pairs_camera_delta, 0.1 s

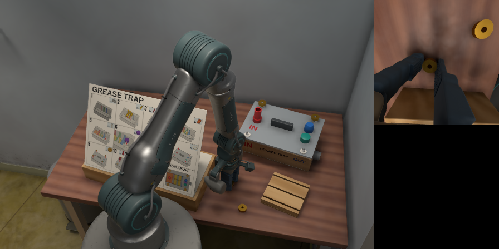R 144 216 1426, 6 69 72, -55 62 -56, 27. Base. Camera 1197, -6 -69 -72

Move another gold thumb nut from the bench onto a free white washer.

position x=+2 y=-26 z=-19 rotation rx=-0.5 ry=-5.2 rz=-5.4 grip=-6 | base forward=+0 left=+0 turn_left=+0.0
